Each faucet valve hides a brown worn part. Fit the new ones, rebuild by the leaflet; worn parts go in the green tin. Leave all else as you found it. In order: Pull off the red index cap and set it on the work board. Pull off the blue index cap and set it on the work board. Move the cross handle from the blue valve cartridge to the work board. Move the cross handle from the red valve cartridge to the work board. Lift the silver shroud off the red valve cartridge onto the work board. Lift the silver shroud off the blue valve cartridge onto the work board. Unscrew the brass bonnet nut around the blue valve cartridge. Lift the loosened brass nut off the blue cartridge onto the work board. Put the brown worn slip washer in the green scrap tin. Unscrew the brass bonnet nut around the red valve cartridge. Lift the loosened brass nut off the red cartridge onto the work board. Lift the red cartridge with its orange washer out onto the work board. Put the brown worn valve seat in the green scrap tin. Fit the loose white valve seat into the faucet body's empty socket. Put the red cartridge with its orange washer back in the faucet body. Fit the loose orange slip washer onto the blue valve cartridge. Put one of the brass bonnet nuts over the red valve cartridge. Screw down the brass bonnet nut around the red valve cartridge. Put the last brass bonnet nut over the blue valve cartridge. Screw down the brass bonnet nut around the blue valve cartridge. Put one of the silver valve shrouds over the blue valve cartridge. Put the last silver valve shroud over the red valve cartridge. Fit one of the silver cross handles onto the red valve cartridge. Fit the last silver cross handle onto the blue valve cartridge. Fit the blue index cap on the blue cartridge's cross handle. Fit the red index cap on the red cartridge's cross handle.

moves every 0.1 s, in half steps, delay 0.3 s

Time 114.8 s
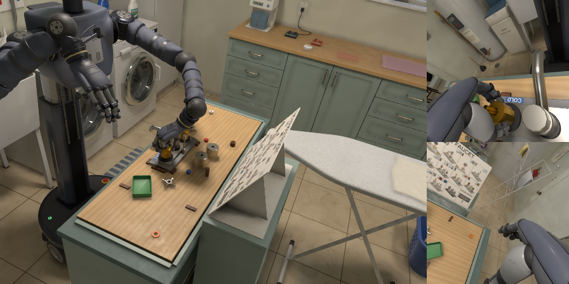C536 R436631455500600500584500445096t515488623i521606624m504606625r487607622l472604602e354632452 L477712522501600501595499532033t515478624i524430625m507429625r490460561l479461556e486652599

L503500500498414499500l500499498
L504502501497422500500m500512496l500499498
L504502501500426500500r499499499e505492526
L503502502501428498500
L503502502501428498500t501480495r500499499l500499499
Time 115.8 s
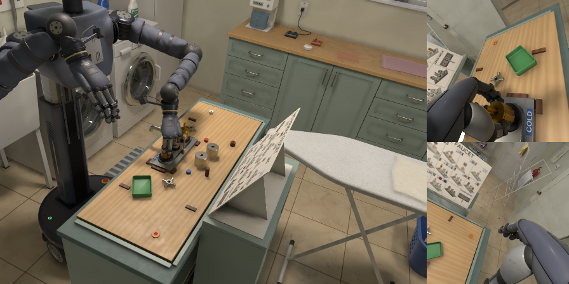C536 R436631455500600500584500445096t515488623i521606624m504606625r487607622l472604602e354632452 L477712522500600500471500596033t515477624i524430626m506429625r490458556l478458551e492651623

L502502504501396498500
L502502504501416498500t500489498i499506499m500506498
L502502504501454498500t499500500i500500501m500500501
L501502506502508501500t500501500i500498500m500498500e505492506
L501502506502566501500t500502500i500497500m500497500e528472552
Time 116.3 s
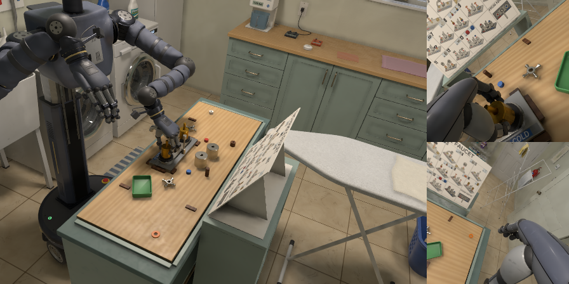C536 R436631455500600500584500445096t515488623i521606624m504606625r487607622l472604602e354632452 L477712521500600499405500530033t516478624i524430625m507429625r490457556l478458551e484664605

L502502504502602501500t500503499i500496499m500496499
L499500502500614500500t500504500i500495500m500495500r500501502l500501501e534460584
L497498500499610502500t499503500m500497500r500502506l501502505
L496496499499602502500i500498500r500501505l500501504e523446548
L498498499499594502500r500501503l501502504
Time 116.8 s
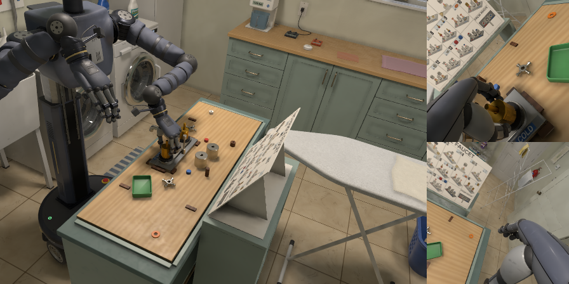C536 R436631455500600500584500445096t515488623i521606624m504606625r487607622l472604602e354632452 L478713522500600501434499575043t516482624i524425625m507424625r490458556l478459551e489658616

L501496498497584500500r500500502l500501504
L501496498496576502500r500500502l501501504
L500496500499572502500r500500502
L501496498499574502500r500500502
L500498497499574502500r500500502
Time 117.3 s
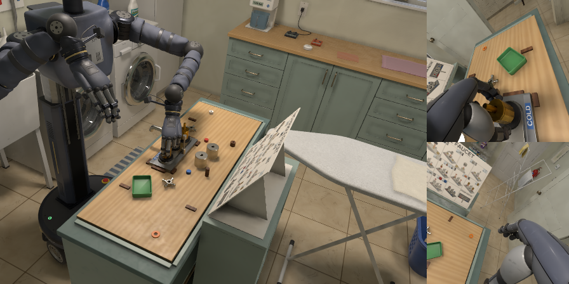C536 R436631455500600500584500445096t515488623i521606624m504606625r487607622l472604602e354632452 L477713522501600502509498600046t515484624i524423625m507423626r490459562l479461558e493647622

L500498497499576502500t500499500r500500502l500500501e484544465
L498498499499588502500
L499502502499604502500
L500500500500612500500
L500500497500610500500t500497500i500503500m500503500
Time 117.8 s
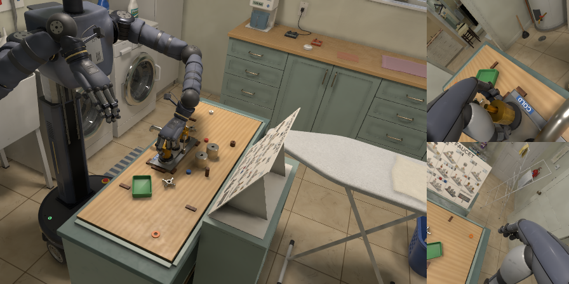C536 R436631455500600500584500445096t515488623i521606624m504606625r487607622l472604602e354632452 L477712522500600501572499569045t515483624i524423625m507423626r490459565l479461560e490653614

L500498497500582500500t500495500i500505500m500506500
L500498500501546498500t500495500i500505500
L502498501500518497500t500499500i500505500m500506500
Li500503500m500501500
L502500501501500498500t500492498i499503499m500504498l500499499
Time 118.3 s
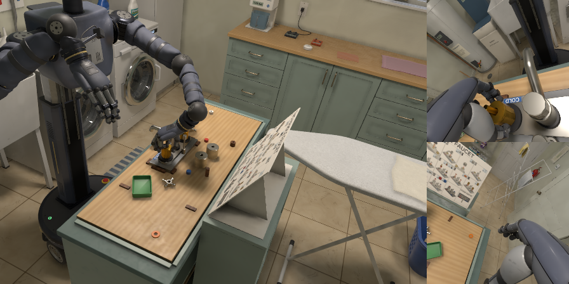C536 R436631455500600500584500445096t515488623i521606624m504606625r487607622l472604602e354632452 L477712522499600500600501500039t515481625i524427625m507427626r490459565l479461560e483653593

L502500501t501483496i499506498m499507497r500500497l501500497
L502500501501498498500t502478495i499509498m499511496
L502500501500464500500t501484497i499507499m500509498l501500497e519500537
L502500501500422500500t501487498i499506499m500508498r500500497l501500497
L500500503498396499500t501485496i499507498m500508497
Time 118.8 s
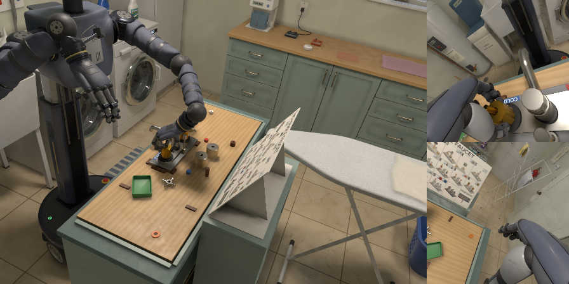C536 R436631455500600500584500445096t515488623i521606624m504606625r487607622l472604602e354632452 L477712522500600500600500496034t515478624i524430625m506429625r490459563l479461557e482653591

L500500503498390499500t501483496i499509498m500510497r500500497l500500498e532504608
L502500501499398502500t502481495m500511496r499500497l500500498
L502500501499408502500i498510498l500500498
L502500501498414499500r500499498l500499498
L502500501498418499500t503481495r500499498e503506545
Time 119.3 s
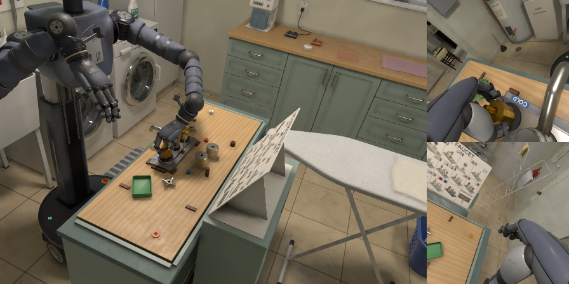C536 R436631455500600500584500445096t515488623i521606624m504606625r487607622l472604602e354632452 L477712522501600501576499565033t514477624i524429625m506428625r491460560l479461554e489654610

L500500503500418500500e490540535
L502500501500416500500
L502500501500414500500r500499499l500499499e486540505
L502500501498410499500
L502500501500402497500
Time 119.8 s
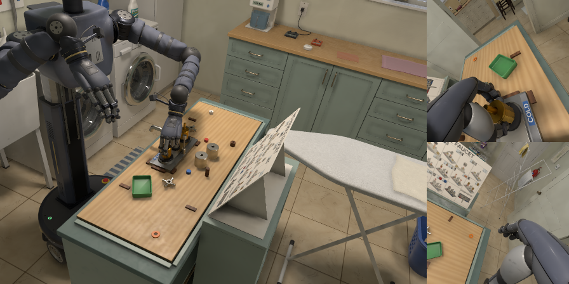C536 R436631455500600500584500445096t515488623i521606624m504606625r487607622l472604602e354632452 L477712522500600501502499600033t515477624i524429625m506429625r490459557l479460552e490658624

L502500501501394498500
L502500501500390500500e469538428
L502500501500394500500t500485496i498509498m500509497r499499500l500499500
L502500501501426498500t500494499i499503499m500503499r500499500
L500500503501472498500t500501500i500499500m500499500r500501500l500501500
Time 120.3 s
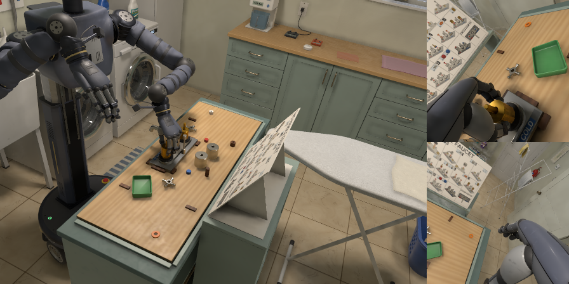C536 R436631455500600500584500445096t515488623i521606624m504606625r487607622l472604602e354632452 L477712522499600500422500563033t516477624i524429625m506429625r490458556l478459551e484669615

L500500503501532498500t500501500i500497500m500497500r500501500l500501500
L500502503503582500500t500502500i500496500m500496500e532470563
L500500503502606501500t500503500i500496500m500496500
L500498503499612502500
L497500500499606502500i500498500r500500502l501500501e531448554
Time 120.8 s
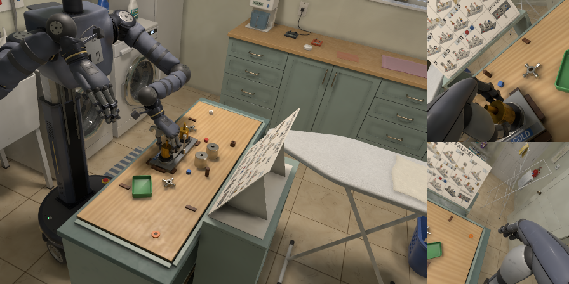C536 R436631455500600500584500445096t515488623i521606624m504606625r487607622l472604602e354632452 L477712522500600500414500551038t516480624i524427625m506427625r490458556l478459551e481671609

L498498499499596502500t499501500r500501503l501501503
L498496499499590502500t499501500r500501503l501502504e520450513
L500498500498584503500r500501506l500501505
L503498500498580503500
L501498498499582502500r500500504l501501503
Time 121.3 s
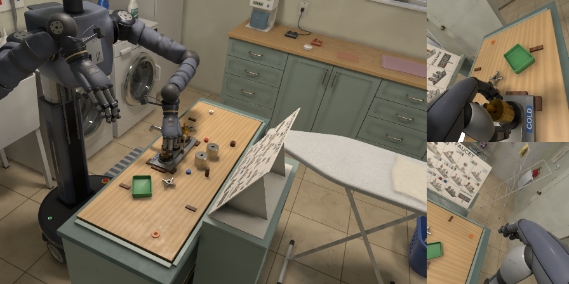C536 R436631455500600500584500445096t515488623i521606624m504606625r487607622l472604602e354632452 L477712522501600502498498600044t516482624i524423625m506423625r490459559l479460554e490657624

L500496497497584500500r500500502l501500502
L498498499499588502500r500500502
L498500499499596502500r500500502l500500501
L498500499500606500500l500500501
L498500499500610500500e470482388
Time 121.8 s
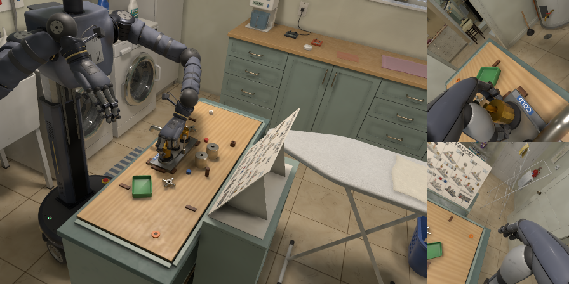C536 R436631455500600500584500445096t515488623i521606624m504606625r487607622l472604602e354632452 L477712522501600501567499574045t515483624i524423625m506423625r490460565l479461558e490656616

L500498497500606500500t500496500i500504500m500504500
L501498498501574498500t500495500i500505500m500505500e470474421
L500498500501540498500i500505500
Lt499501500i500505500m500505500
L500500503i500505500m500505500
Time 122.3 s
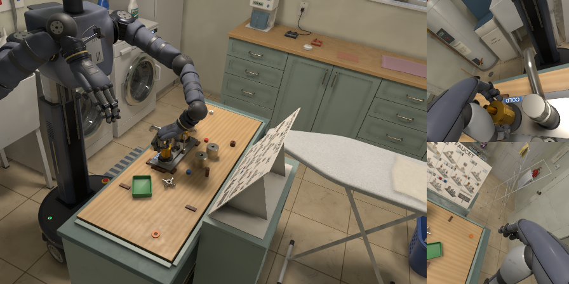C536 R436631455500600500584500445096t515488623i521606624m504606625r487607622l472604602e354632452 L477712522499600499600501499041t515481624i524425625m506425625r490460566l479461559e484654594

L500500503501500498500t500496500i500501500m500501500
Lt501486498i499504499m500504498r500500498l500499498
L503500500500498500500t501479496i499508498m500508497r500500497l501500497
L502498501500484500500t501478495i499510498m500510497l501500497
L502496501500464500500t501478494i499512497m500512496r500500497l501499498
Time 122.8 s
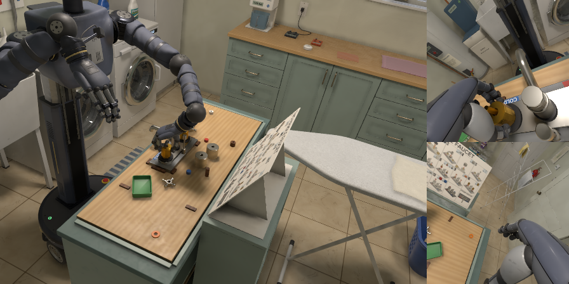C536 R436631455500600500584500445096t515488623i521606624m504606625r487607622l472604602e354632452 L477712522500600500599500488035t515480625i524430625m506429625r490460566l479461559e481652589

L502496501500436500500i498512497r500500497l501500498
L500496500500412500500l500500498e536506591
L502496501498400499500r500500497l500500498
L502496501498398499500
L502496501498404499500t503480495r500499497l500499498
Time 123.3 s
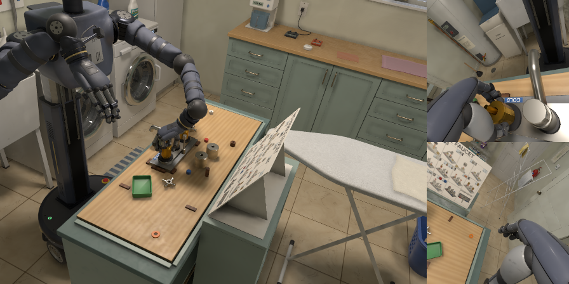C536 R436631455500600500584500445096t515488623i521606624m504606625r487607622l472604602e354632452 L477712522500600501597500522033t514478624i524430625m506429625r490460561l479460555e485654596

L503496500497410500500e517480566
L504496501497416500500
L502498501500420500500t503479495r499499498l500499499e503500538
L502498501500420500500e490544530
L502498501498412499500e473584519
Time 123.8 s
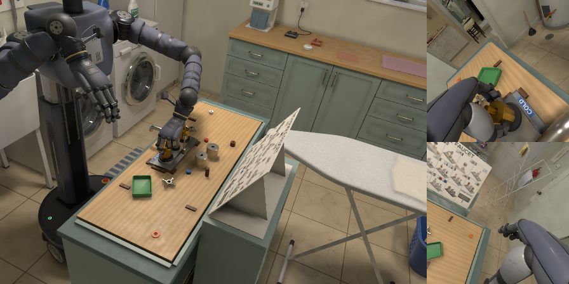C536 R436631455500600500584500445096t515488623i521606624m504606625r487607622l472604602e354632452 L477712522500600500540500592033t515478624i524430625m506429625r490459558l479459552e492651621

L502498501500406497500r500498499l500499499e463590502
L502498501501400498500
L502498501501402498500
L502498501500434497500
L502498501500472497500
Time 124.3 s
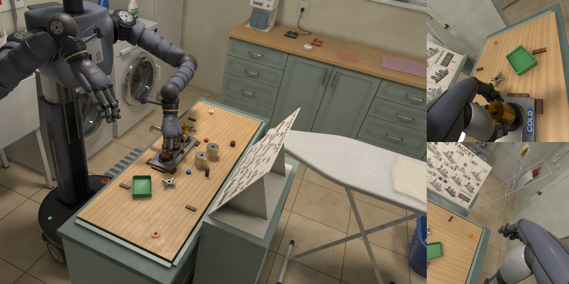C536 R436631455500600500584500445096t515488623i521606624m504606625r487607622l472604602e354632452 L477711522499600500470500595033t516478624i524430625m506429625r490458556l478458551e487665625

L500500503t500482496i499510498m500510497
Lt499485496i499508498m500508497
hold
Lt500483496i498509498m500510497
L499490502t500480495i498511498m500511497
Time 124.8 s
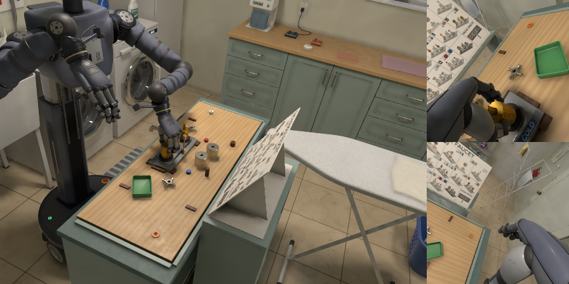C536 R436631455500600500584500445096t515488623i521606624m504606625r487607622l472604602e354632452 L477711522500600500435500576033t516478625i524430625m506430625r490457556l478458551e483672619

L500472503t501478494i498511497
L500446500t501481496i499510498m499510497
L500420500t501485497i499507498m499509497
L498410499t501483496i499508498e519458482
L497420498t501480495i498509497m500510496e517458481
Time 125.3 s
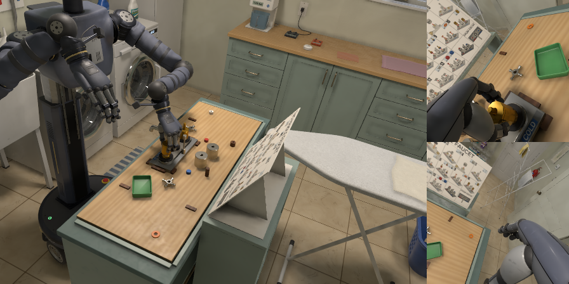C536 R436631455500600500584500445096t515488623i521606624m504606625r487607622l472604602e354632452 L477706522500600500435500576033t515478624i524431625m506430626r490457556l478458551e484670618

L486446492t502478494i498510497m500511496
L471476482
L454508472i499510498
L441538462
L433558459
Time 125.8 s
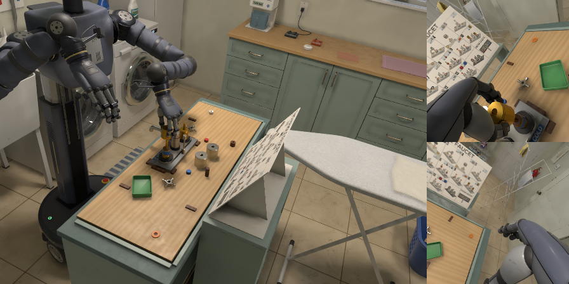C536 R436631455500600500584500445096t515488623i521606624m504606625r487607622l472604602e354632452 L474689520500600500436500577033t515478624i524431625m506430625r490457556l478458551e487662612

L437572461
L443578466
L451584472e465536473
L462582478e471532482
L475570486
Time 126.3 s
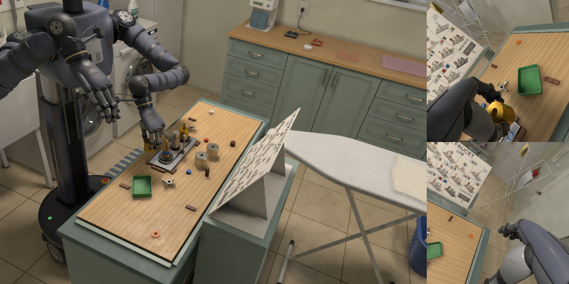C536 R436631455500600500584500445096t515488623i521606624m504606625r487607622l472604602e354632452 L459705510500600500436500577033t515478624i524431625m506430625r490457556l478458551e478671601

L488552493
L496534499
L499520502t500488498i499506499m500506499
L502510501t500499500i500501500m500501500
L502504501t500501500i500499500m500499500
